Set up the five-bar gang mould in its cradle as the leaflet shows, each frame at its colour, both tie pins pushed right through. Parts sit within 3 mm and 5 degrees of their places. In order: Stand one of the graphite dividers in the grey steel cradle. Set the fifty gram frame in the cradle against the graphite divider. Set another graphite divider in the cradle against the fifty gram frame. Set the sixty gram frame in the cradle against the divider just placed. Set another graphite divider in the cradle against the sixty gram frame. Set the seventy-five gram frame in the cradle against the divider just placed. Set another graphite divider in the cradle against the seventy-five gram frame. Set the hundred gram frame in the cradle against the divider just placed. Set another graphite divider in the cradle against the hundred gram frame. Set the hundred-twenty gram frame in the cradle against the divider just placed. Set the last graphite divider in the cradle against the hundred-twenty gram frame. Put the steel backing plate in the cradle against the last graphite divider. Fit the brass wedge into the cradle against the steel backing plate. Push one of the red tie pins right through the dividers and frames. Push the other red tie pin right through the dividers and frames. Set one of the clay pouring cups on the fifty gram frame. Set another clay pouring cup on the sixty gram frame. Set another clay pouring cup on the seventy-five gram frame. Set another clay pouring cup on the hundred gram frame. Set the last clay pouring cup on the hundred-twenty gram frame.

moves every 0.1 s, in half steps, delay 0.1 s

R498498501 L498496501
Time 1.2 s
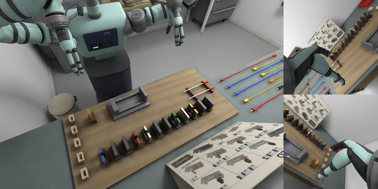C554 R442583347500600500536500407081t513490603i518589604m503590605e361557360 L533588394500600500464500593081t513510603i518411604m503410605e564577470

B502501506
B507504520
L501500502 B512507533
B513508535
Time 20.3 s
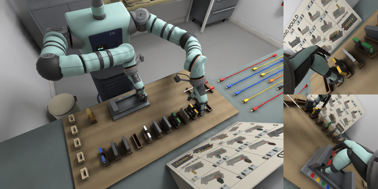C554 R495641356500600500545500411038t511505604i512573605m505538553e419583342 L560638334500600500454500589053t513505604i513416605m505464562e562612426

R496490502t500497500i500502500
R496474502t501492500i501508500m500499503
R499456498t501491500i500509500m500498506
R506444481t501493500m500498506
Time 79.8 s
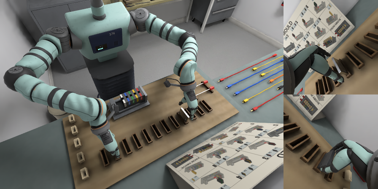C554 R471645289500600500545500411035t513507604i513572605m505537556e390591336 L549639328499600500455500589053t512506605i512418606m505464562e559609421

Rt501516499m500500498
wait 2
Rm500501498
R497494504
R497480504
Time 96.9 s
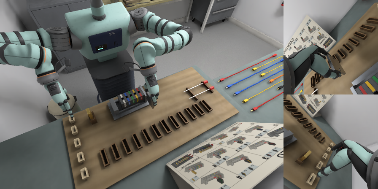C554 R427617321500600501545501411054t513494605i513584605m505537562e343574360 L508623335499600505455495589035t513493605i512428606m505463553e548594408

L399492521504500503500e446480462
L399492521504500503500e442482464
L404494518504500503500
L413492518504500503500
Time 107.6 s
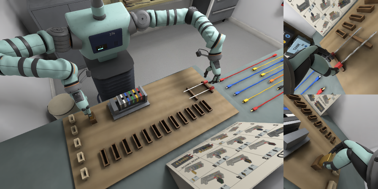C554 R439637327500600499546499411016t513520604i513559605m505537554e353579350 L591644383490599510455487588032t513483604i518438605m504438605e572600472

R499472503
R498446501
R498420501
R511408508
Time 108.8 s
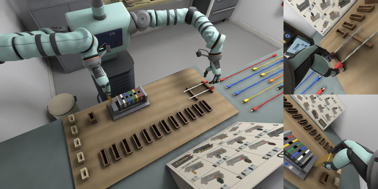C554 R464614340500600500545500411016t513520604i513559605m505538553e379566344 L591644383490599510455486588035t513485604i518437605m504437605e572599472

R508496507
hold
hold
hold
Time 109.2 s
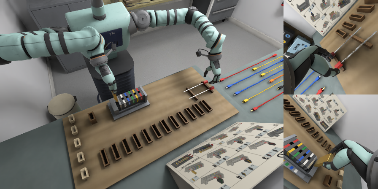C554 R468615342500600500545500411016t513520604i513559605m505538553e384566343 L591644383490599510455487588035t513485604i518437605m504437605e572599472

R496496502
hold
R495496503
hold
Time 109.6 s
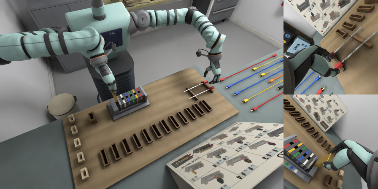C554 R467615342500600500545500411016t512520604i513559605m505538553e383566343 L591644383490599510455486588035t513485604i518437605m504437605e572599472

hold
hold
R498502501498502501500
R500508500498504501500
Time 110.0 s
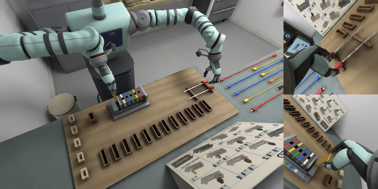C554 R467615342500600500545500411016t513520604i513559605m505538553e383566343 L591644383490599510455486588035t513485604i518437605m504437605e572599472

R501514502
R499518503
R499520503
R501520502
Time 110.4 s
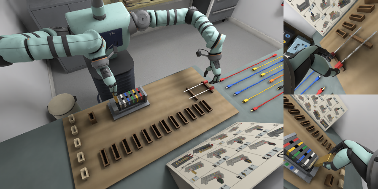C554 R468619342500600499544500410016t513520604i513559605m505538553e385567343 L591644383490599510455486588035t513485604i518437605m504437605e572599472

R501520502
R497522504
R496524502
R496524502
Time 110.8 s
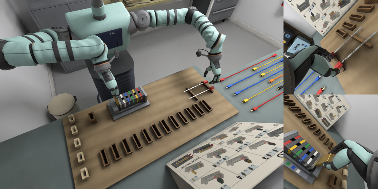C554 R468624342500600499544500410016t512520604i513559605m505538553e386570341 L591644383490599510455486588035t513485604i518437605m504437605e572599472

R496524502
R496524502
R498522501t502514497
R498518501
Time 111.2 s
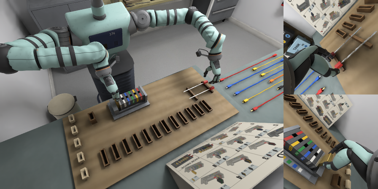C554 R468631342500600499544500410016t512520604i513559605m505538553e387573340 L591644383490599510455486588035t513485604i518437605m504437605e572599472

R496510502
hold
hold
hold
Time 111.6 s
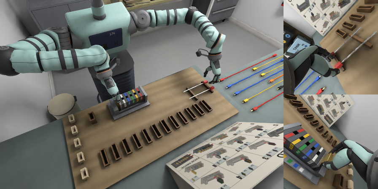C554 R468633342500600499544499410016t513520604i513559605m505538553e388574340 L591644383490599510455487588035t513485604i518437605m504437605e572599472

Rt501510498i501490498 L496508502t500497500i500502500m500502500
Rt500503499i500497499 L495520503499500498500t500495500i500505500m500504500
R498496501t500499500i500501500 L493524504t500495500m500504500
Rt500498500i500501500 L492522502t500495500i500505500m500504500
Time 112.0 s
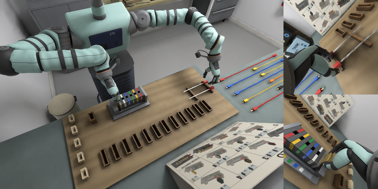C554 R468634342500600499544500410016t513520604i513560605m505538553e388574340 L591647383491599510455487588032t513483604i518439605m504439605e572600473

R496494502t500498500i500501500 L494512501t500496500i500505500m500504500
R496490500t500498500i500502500 Lt500496500i500505500m500504500
R496472500t500494500i500505500m500500501 Lt500496500i500505500m500504500
R491456500t500490500i500511500m500499505 Lt500496500i500505500m500504500
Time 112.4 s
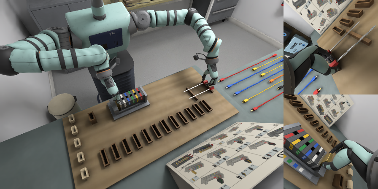C554 R468633342500600499544500410019t513518604i513562605m505538553e388574340 L590650383491599510455487588023t513478604i518444605m504443605e572601473

R460456491i500508500m500498506 Lt500496500i500505500m500504500
R426468481m500499506 Lt499500500i500501500m500504500
R405488473m500500505 Lt499501500m500505500
R398506470500498500500m500501504 Li500499500m500502500
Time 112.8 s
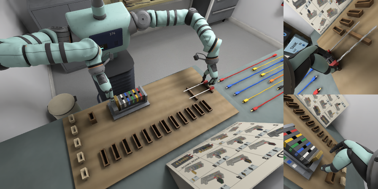C554 R460625340500600499544499410032t513509604i513571605m505536558e377570343 L590650383491599510455487588015t513476605i518448606m504448605e572601473

R397512470 Lt501492498i500505498m500500499
R397514470 Lt502485496i499509498m500501499
R397514470501500502500 Lt502481494i499512496m500503498
R399514471501498502500 Lm500505498
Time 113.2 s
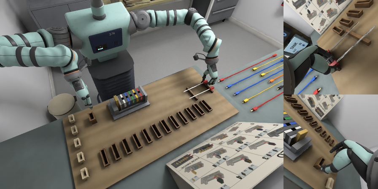C554 R438627333501600499545499411034t513508604i513571605m505537562e352575352 L590650383491599510455487588013t513474604i518449605m504449605e572601473

R405520475
R415528477 L498494501t502485495
R444532485 L496480500i500511496
R472532493 L487466500
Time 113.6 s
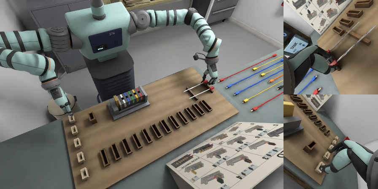C554 R417632327500600500546500411034t513508604i513571605m505537562e335578368 L590650383491599510455487588012t513473604i517450605m504449605e572601473

R489518496 L454466496
R496504500 L419474493
L400486491
L395494489
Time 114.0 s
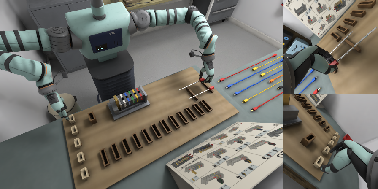C554 R414637325500600500546500411034t513508604i513571605m505537562e333578370 L583645382491599510455487588012t513473604i518450605m504449605e572598473

L395498489
L404500491
L426498494
L449498496
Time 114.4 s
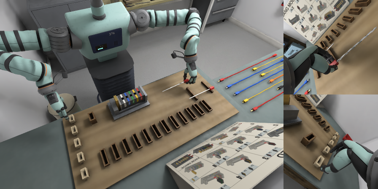C554 R413637326500600500546500411034t513508604i513571605m505537562e333578370 L560644380492599510455487588012t513473604i518450605m504449605e573600468

L475498499
hold
hold
hold
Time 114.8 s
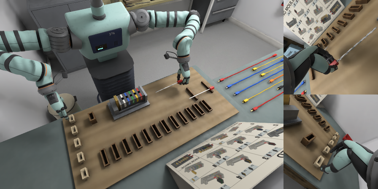C554 R413637326500600500546500411034t513508604i513571605m505537562e333578370 L551644379491599510455487588012t513473604i518450605m504449605e573601464

hold
R501496502
R503496501
L501498502
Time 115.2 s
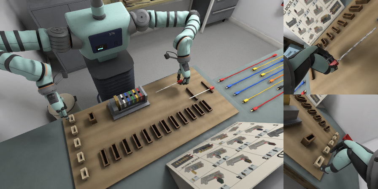C554 R414637326500600500546500411034t513508604i513571605m505537562e333578370 L551644379491599510455487588012t513473604i518450605m504449605e573601465

hold
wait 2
Li499510496
hold
hold
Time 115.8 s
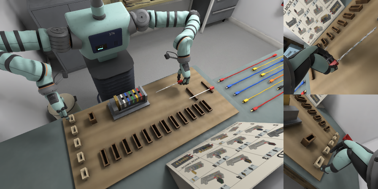C554 R414637326500600500546500411034t513508604i513571605m505537562e333578370 L551645379491599510455487588012t513473604i518450605m504449605e573601465

hold
hold
Li500508497
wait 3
L484498494498502501500
L469498486497502504500
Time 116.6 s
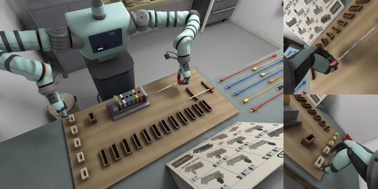C554 R414637326500600500546500411034t513508604i513571605m505537562e333578370 L551645379491599510455487588012t513473604i518449605m504449605e573601465

L463498483498500505500
L462498481497500504500
L463498483
L470498488
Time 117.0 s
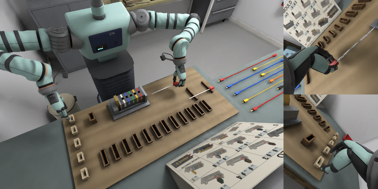C554 R414637325500600500546500411034t513508604i513571605m505537562e333578370 L545645375489599509456487589012t513473604i518449605m504449605e573604459

L484496494
L495496498
hold
hold
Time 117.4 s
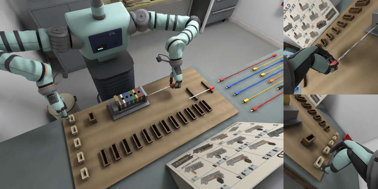C554 R414637325500600500546500411034t513508604i513571605m505537562e333578370 L540645372489599508456488589012t513473604i518449605m504449605e572605455

L497498504499500503500
L495498503499498503500
L494496501
L493496499
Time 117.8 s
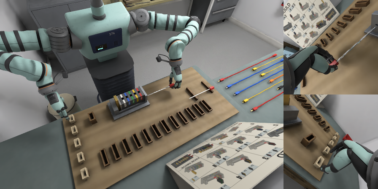C554 R414637326500600500546500411034t513508604i513571605m505537562e333578370 L539645372487599508456487589012t513473604i518449605m504449605e572605455

L492498497
L492498497
L490496498
L490496498
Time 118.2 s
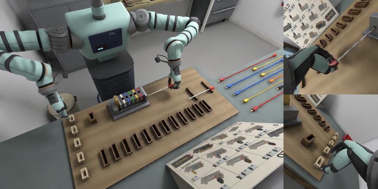C554 R414637325500600500546500411034t513508604i513571605m505537562e333578370 L538645371487599508456487589012t513473604i518449605m504449605e572605453

hold
hold
hold
L488498497
L478498491
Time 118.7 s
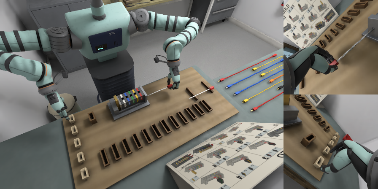C554 R414637325500600500546500411034t513508604i513571605m505537562e333578370 L537645371487599508455487589012t513473604i518449605m504449605e572605452

L471496485
L466496485
L464496486
L466498485e488514461
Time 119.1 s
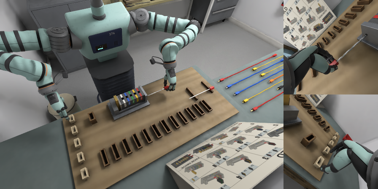C554 R414637325500600500546500411034t513508604i513571605m505537562e333578370 L531645368487599508455487589012t513473604i518449605m504449605e571606446

L468498484
L466496485
L466496485
L466496485
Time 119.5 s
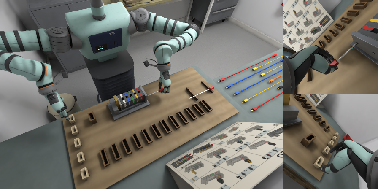C554 R414637325500600500546500411034t513508604i513571605m505537562e333579370 L523645364487599508455487589012t513473604i518449605m504449605e568608438

L466496485
L467498487
L466498485
L466496485
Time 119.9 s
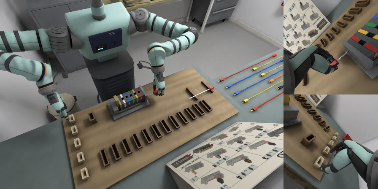C554 R414637325500600500546500411034t513508604i513571605m505537562e333579370 L516645360487599508455487589012t513473604i518449605m504449605e565608430

L467496487
L469496486
L472496489
L481496494
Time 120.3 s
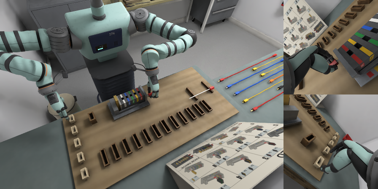C554 R414637325500600500546500411034t513508604i513571605m505537562e333579370 L509645357487599508455487589012t513473604i518449605m504449605e561608423

L490498498
hold
hold
hold
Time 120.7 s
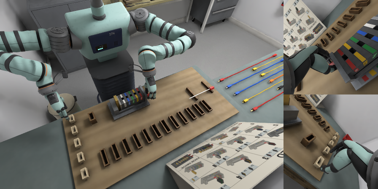C554 R414637326500600500546500411034t513508604i513571605m505537562e333579370 L506645355487599508455487589012t513473604i518449605m504449605e559608420

R499514503t500499500i500501500 L499496503t502489497i500507498m500504499
R500530504 Lt501496499i500502499m500501499
R500532504 L499494503t500501500i500499500m500499500
R497526504 Lt500501500i500499500m500499500
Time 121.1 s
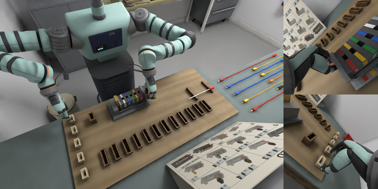C554 R414641326500600500546500411034t513507604i513572605m505537562e333579369 L506645355487599508455487589012t513473604i519449605m504449605e559608420

R497512504 L499494503t500502500i500498500m500498500
R499502503 L499488503t500502500i500498500m500498500
L502470504t500506500i500494500m500494500
L512454505t500509500i499490500m500491500
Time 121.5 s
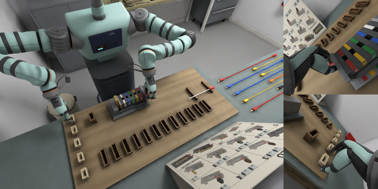C554 R413645326500600500546500411035t513507604i513572605m505537562e334580368 L506644355487599508456487589017t513475604i518446605m504446605e559607420

L544450512m500492500e519480529
L577456516e532490551
R502496504500502500500 L597472521e536498565
L606486522501500497500m500499500e534506570
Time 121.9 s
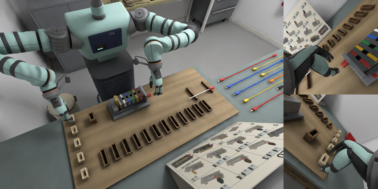C554 R413645326500600500546500411035t513507604i513572605m505537562e334580368 L515634357487599508455487589034t513483604i518437605m504438605e563602427

L610492520
L608494521501500497500
L606496522503500496500
L606494522
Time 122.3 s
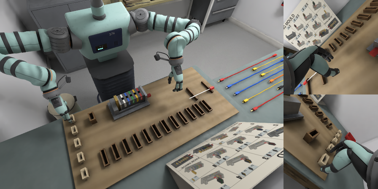C554 R414645326500600500545500411035t513507604i513572605m505537562e334580368 L539633361488599508456487589035t513484604i517436605m504437605e570603442

L608494521501500497500
L608494521
L606494522500500496500
L606494522
